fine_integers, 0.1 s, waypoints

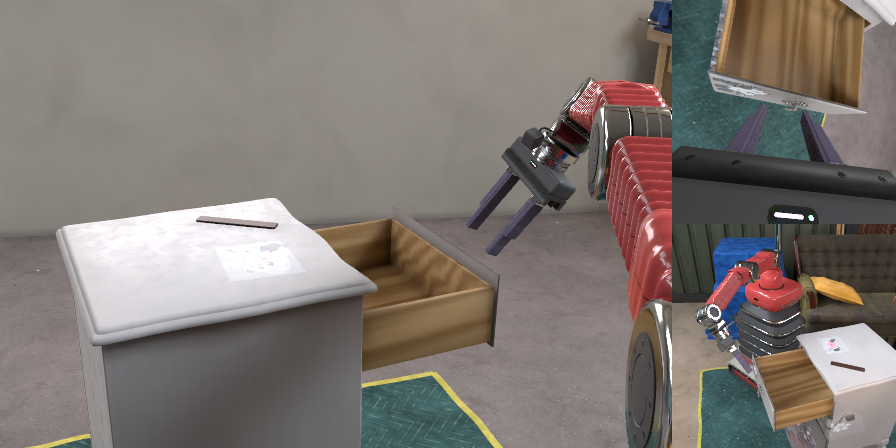R 523 -651 813, 51 22 -83, 81 -45 38, 56. Camera -36 509 1310, 56 -75 -35, -80 -61 0
52315,-65101,81292,24457,15911,8700,5643

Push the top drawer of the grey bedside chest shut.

52890,-64120,76754,24552,15741,8706,5643
